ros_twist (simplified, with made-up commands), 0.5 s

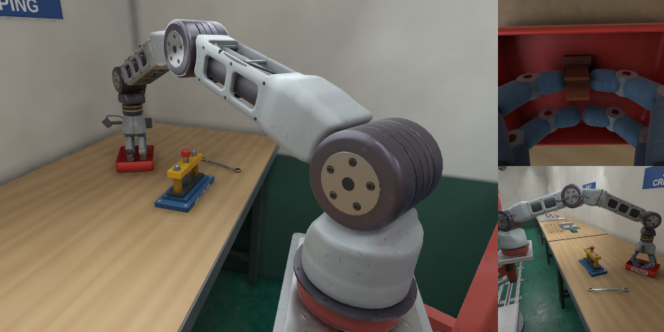R 930 -434 16, -1 0 -100, 48 -88 0, 17, tips 18 -19 131, 18 14 131, -18 9 129, -18 -8 129. Base. Camera 369 401 416, 21 -89 -40, -97 -24 4

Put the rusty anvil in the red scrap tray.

twist: {linear: {x: -0.018, y: 0.000, z: 0.140}, angular: {x: 0.00, y: 0.00, z: 0.00}}
gripper: {position: 0.048}
thumb: {thumb_x: 0.000, thumb_y: -0.028, thumb_z: 0.007}
index: {index_x: 0.000, index_y: 0.033, index_z: 0.002}
middle: {middle_x: 0.000, middle_y: 0.043, middle_z: 0.005}
ring: {ring_x: 0.000, ring_y: -0.044, ring_z: 0.005}
cmd_vel: {linear: {x: 0.000, y: 0.000}, angular: {z: 0.000}}
